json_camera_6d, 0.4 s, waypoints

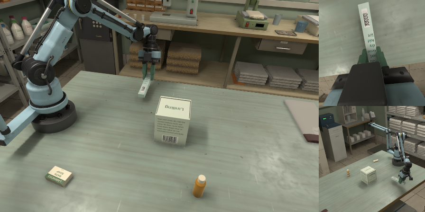R -52 -138 952, -7 96 29, -98 -13 18, 27. Camera 1386, 5 -80 -60
{"arm": {"position": [-0.052, -0.138, 0.952], "rotation": [-0.208, 0.266, -0.941, -0.975, -0.127, 0.180], "gripper": 0.027}}

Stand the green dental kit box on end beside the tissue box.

{"arm": {"position": [-0.055, -0.149, 0.847], "rotation": [-0.443, 0.598, -0.668, -0.884, -0.168, 0.436], "gripper": 0.021}}
